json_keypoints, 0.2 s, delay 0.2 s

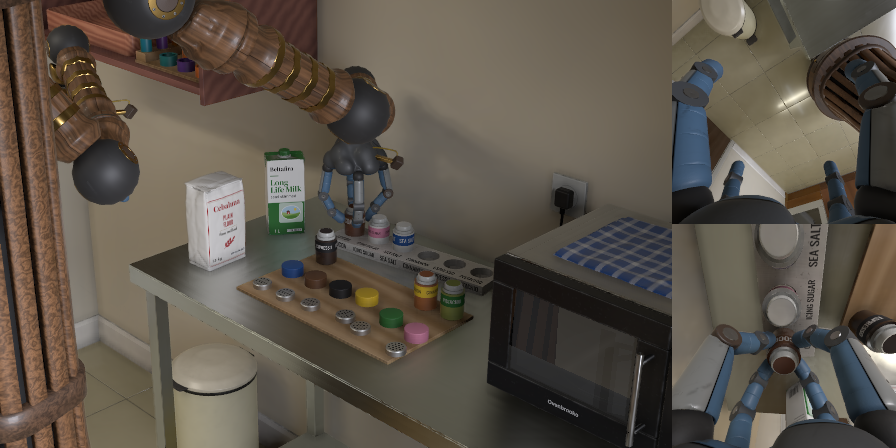R 792 -165 61, 0 0 -100, -59 81 0, 38, tips 0 -29 178, 29 0 178, 0 29 178, -29 0 178. L 439 271 162, 0 0 -100, 0 -100 0, 195, tips 0 110 179, 110 0 179, 0 -110 179, -110 0 179. Camera -1085 -1247 988, 79 47 -40, 52 -86 0
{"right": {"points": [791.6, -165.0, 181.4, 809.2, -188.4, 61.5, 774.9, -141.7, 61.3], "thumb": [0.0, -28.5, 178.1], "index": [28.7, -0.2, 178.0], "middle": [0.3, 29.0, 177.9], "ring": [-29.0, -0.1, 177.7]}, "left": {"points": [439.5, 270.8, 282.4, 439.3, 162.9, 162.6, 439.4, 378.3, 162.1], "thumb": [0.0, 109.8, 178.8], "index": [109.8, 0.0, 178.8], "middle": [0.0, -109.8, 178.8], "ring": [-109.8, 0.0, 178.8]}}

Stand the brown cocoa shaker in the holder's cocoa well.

{"right": {"points": [791.8, -164.9, 171.2, 805.2, -182.5, 51.3, 779.5, -147.5, 51.2], "thumb": [0.0, -15.8, 172.2], "index": [11.3, 0.0, 169.4], "middle": [-0.1, 10.1, 168.9], "ring": [-11.1, 0.6, 168.7]}, "left": {"points": [439.4, 270.8, 282.4, 439.3, 162.8, 162.7, 439.2, 378.2, 162.1]}}
